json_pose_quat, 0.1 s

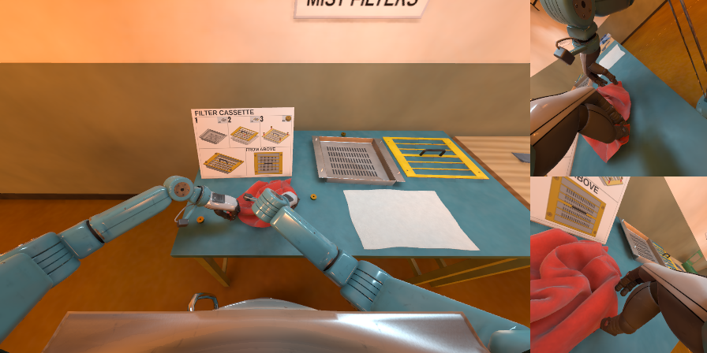R 430 -71 48, 1 0 -100, 72 -70 1, 56, tips 15 11 124, 21 82 125, 4 82 125. L 407 121 52, 2 -9 -100, -16 98 -9, 0, tips 14 -39 125, 19 -49 125, 5 -47 126. Base. Head 0 50. Camera 107 0 637, 64 0 -77, 0 -100 0
{"right": {"position": [0.430, -0.071, 0.048], "rotation": [0.003, 0.921, 0.390, 0.002], "gripper": 0.056, "thumb": [0.015, 0.011, 0.124], "index": [0.021, 0.082, 0.125], "middle": [0.004, 0.082, 0.125]}, "left": {"position": [0.407, 0.121, 0.052], "rotation": [0.004, -0.082, 0.996, -0.046], "gripper": 0.000, "thumb": [0.014, -0.039, 0.125], "index": [0.019, -0.049, 0.125], "middle": [0.005, -0.047, 0.126]}, "base": [0.000, 0.000, 0.000], "head": [0.000, 0.871]}

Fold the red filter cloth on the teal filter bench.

{"right": {"position": [0.430, -0.072, 0.049], "rotation": [0.004, 0.920, 0.391, 0.002], "thumb": [0.015, 0.012, 0.124], "middle": [0.004, 0.083, 0.125]}, "left": {"position": [0.408, 0.121, 0.054], "rotation": [0.004, -0.086, 0.995, -0.046], "thumb": [0.017, -0.058, 0.117], "index": [0.019, -0.036, 0.119], "middle": [0.004, -0.041, 0.122]}, "head": [-0.002, 0.872]}
